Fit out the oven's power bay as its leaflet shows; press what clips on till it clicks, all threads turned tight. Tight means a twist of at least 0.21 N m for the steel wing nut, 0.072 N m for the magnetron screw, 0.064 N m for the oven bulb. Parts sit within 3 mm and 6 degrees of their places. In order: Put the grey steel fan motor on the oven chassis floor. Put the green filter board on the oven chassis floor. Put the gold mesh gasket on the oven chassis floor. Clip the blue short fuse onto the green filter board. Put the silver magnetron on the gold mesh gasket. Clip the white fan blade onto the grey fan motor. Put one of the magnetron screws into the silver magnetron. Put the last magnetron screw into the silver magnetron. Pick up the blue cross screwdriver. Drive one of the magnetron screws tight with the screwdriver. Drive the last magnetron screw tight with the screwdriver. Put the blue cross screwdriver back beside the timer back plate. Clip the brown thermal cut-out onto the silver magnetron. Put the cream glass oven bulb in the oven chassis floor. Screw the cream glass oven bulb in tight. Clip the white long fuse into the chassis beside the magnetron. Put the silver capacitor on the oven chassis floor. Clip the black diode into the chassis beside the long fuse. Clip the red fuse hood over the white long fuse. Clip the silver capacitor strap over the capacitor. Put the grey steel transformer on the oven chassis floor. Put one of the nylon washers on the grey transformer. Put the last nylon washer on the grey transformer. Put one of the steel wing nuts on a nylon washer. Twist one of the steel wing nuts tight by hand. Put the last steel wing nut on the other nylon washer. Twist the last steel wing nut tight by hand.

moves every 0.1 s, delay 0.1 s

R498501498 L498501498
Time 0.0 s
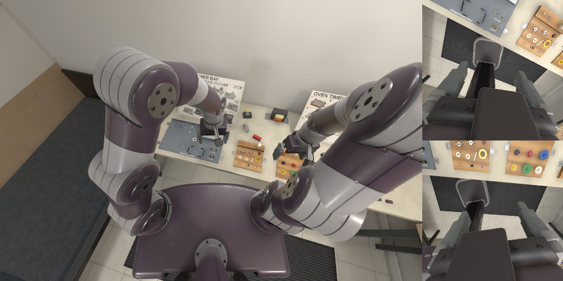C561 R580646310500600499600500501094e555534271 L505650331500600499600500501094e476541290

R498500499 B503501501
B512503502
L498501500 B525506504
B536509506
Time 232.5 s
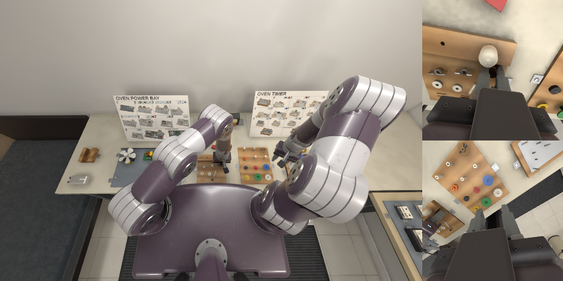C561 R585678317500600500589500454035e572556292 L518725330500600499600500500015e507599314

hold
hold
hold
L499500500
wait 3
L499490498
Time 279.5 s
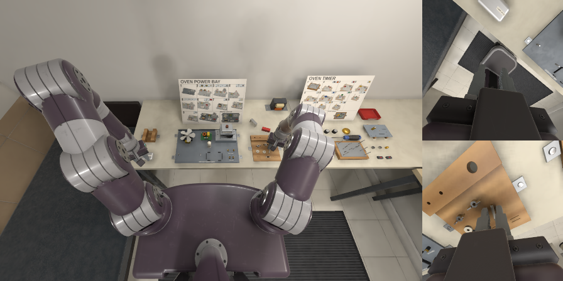C561 R599721360501600500591499458015e583606328 L423680322500600500588500548029e430555308

R500496498500531501500
R500495498500533501500
R500494497500534500500
R500494497500533500500
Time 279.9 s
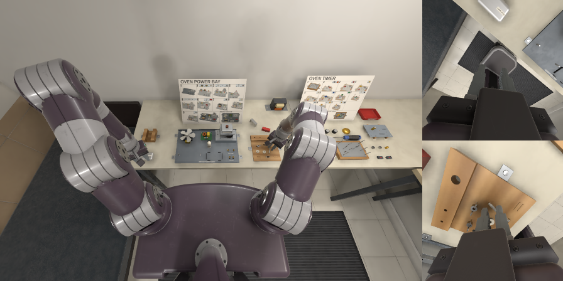C561 R599719359500600500561500421015e583603327 L423680322500600500588500548029e430555308

R500494497500534500500
R500494497500534500500
R500494498500533500500
R500494498500532501538
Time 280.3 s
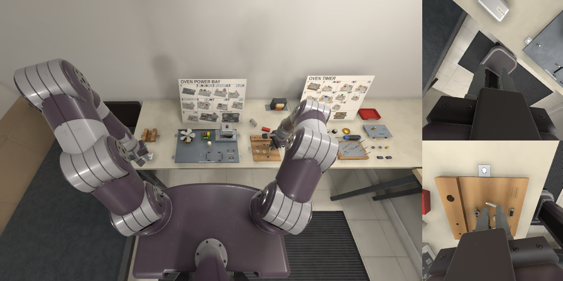C561 R599716358500600500515500401015e583600327 L423680322500600500588500548029e430555308

R500495497500530501500
R501495497500525500500
R500496498500519500500
R500499498500512500500
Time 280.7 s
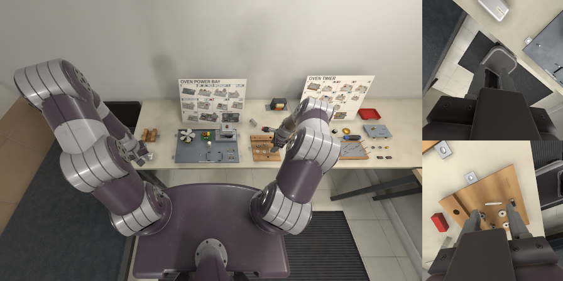C561 R599713357500600500473500404053e583598326 L423680322500600500588500548029e430555308

hold
hold
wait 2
R499500499
hold
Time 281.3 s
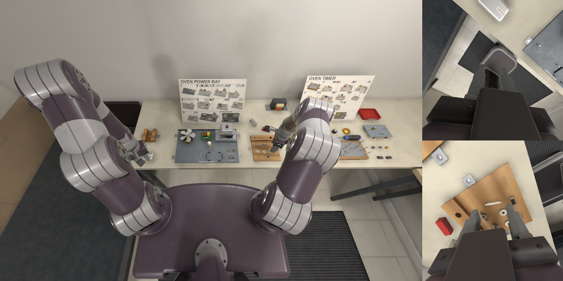C561 R599713357500600500467500406053e583597326 L423680322500600500588500548029e430555308

hold
hold
R500508499500500500496
R500515499
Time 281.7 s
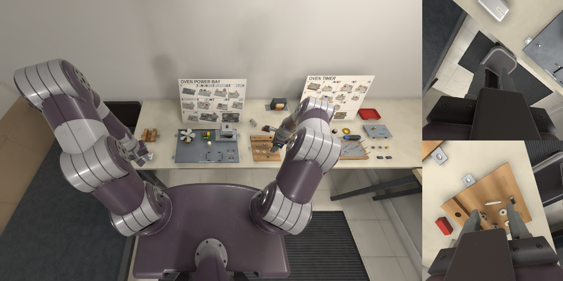C561 R599713357500600500467500406053e583597326 L423680322500600500588500548029e430555308

R500518499
R500518499
R500516499
R500514499500500499500
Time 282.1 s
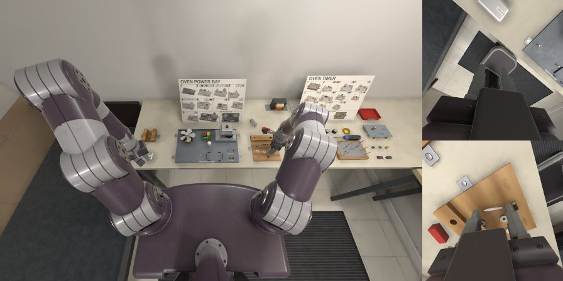C561 R599721357500600499467499406049e584603327 L423680322500600500588500548029e430555308

R500511499
R500508499
R500504499
hold
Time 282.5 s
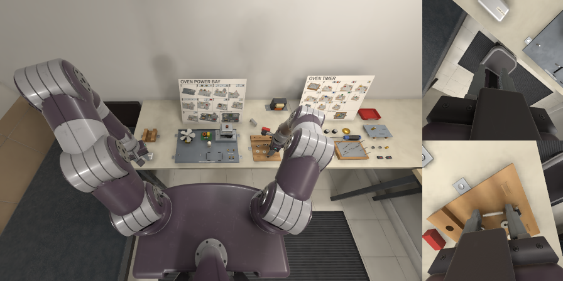C561 R599725357500600499467499406049e584608327 L423680322500600500588500548029e430555308

hold
hold
R500501499501500500460
R500501499501500500460
R500500499500500500461
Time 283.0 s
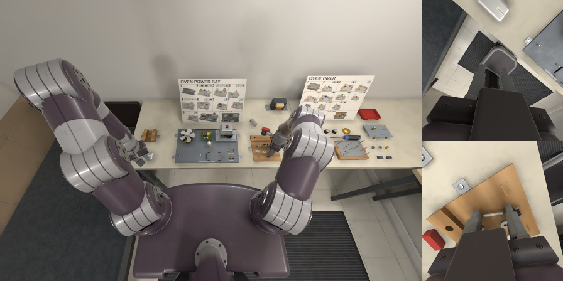C561 R599725357500600500467500406039e584608327 L423680322500600500588500548029e430555308

hold
hold
hold
R500490499
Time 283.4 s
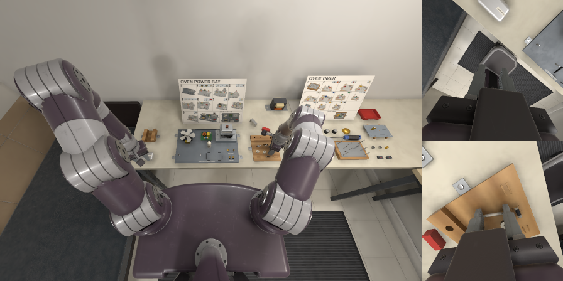C561 R599725357500600500467500406039e584608327 L423680322500600500588500548029e430555308

R498478499500499500500
R488475500500495500500
R478478500499489500500
R473484500499479500500
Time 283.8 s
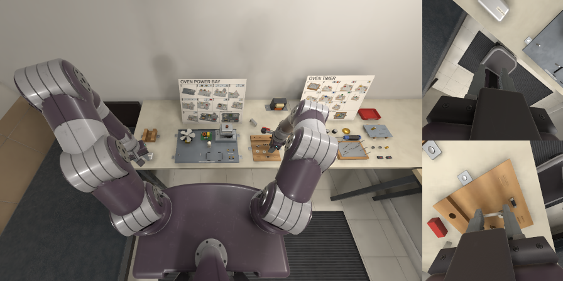C561 R595716357501600500472500404039e582600327 L423680322500600500588500548029e430555308

R471491500500470501500
R468495500500466501500
R465495501500466501500
R463495501500466500500
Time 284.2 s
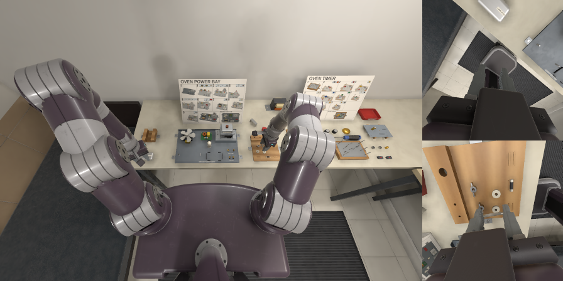C561 R582712358501600500516500401039e574594328 L423680322500600500588500548029e430555308

R461495500500466500500
R460495500499465501500
R460495501499465501500
R461495501500466501500
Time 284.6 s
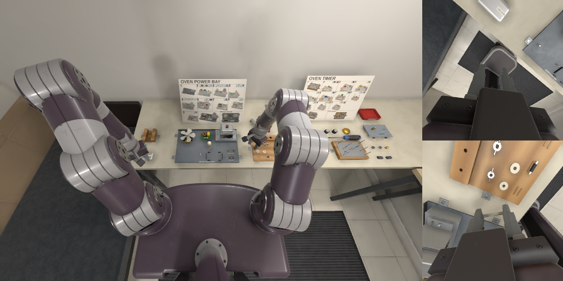C561 R566709358501600500563499423039e563591329 L423680322500600500588500548029e430555308

R461496500500466501500
R463497500500466501500
R466498500500466501500
R470501500500466501500
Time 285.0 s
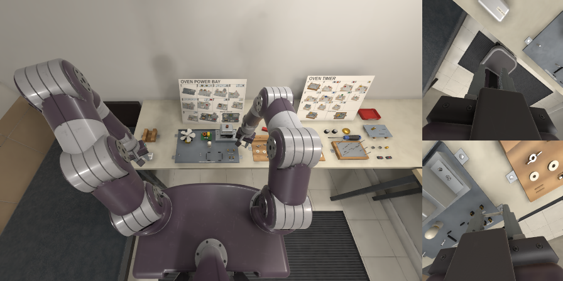C561 R549707359500600500593500464039e551588329 L423680322500600500588500548029e430555308

R474505501500468501500
R478518501500480500500
R482529500
R490530499501500501500
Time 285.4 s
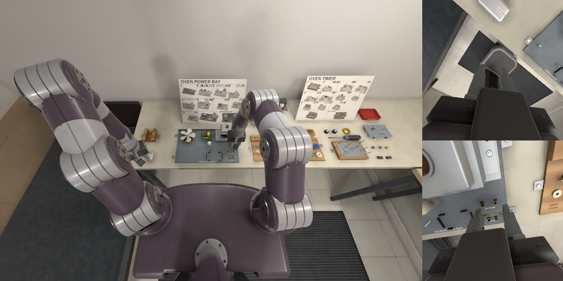C561 R539712360501600499600499501039e543592330 L423680322500600500588500548029e430555308

R498524499
R501513499
hold
hold
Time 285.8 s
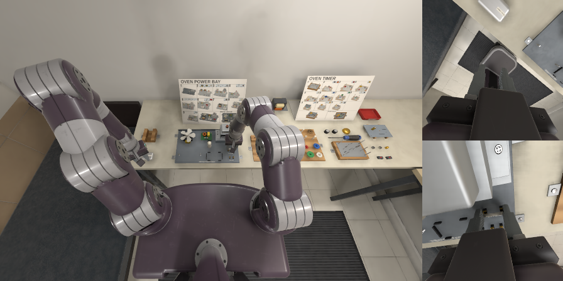C561 R537720359500600500600500500039e541600332 L423680322500600500588500548029e430555308

hold
hold
R501503499
R500505498
hold
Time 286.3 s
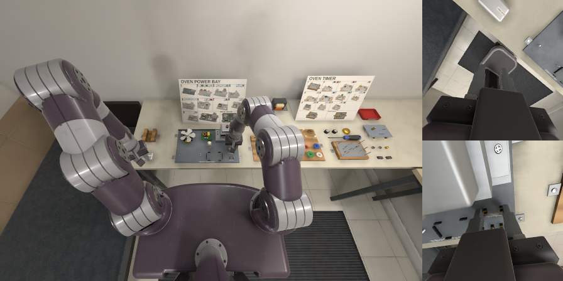C561 R537720359500600500600500500039e541601332 L423680322500600500588500548029e430555308

hold
hold
R501502499
R501503499
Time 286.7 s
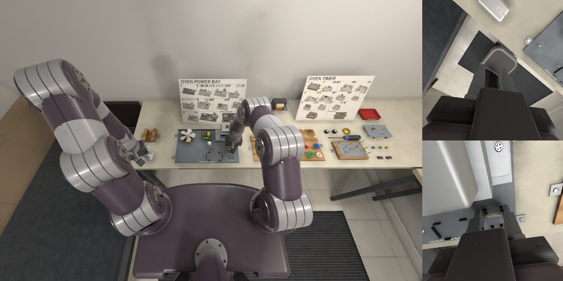C561 R537721359500600500600500500039e541601332 L423680322500600500588500548029e430555308

R501503499
R502502499
R501502499
R500502499
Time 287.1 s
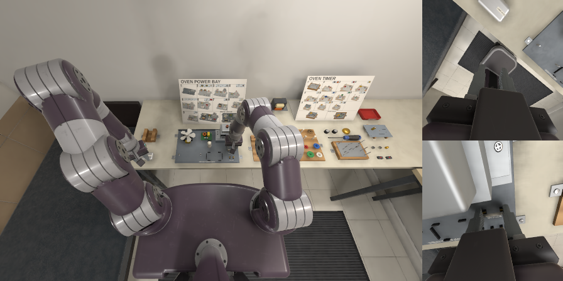C561 R537722359500600500600500500039e541602332 L423680322500600500588500548029e430555308

hold
R501502499
R501503499
R501505499
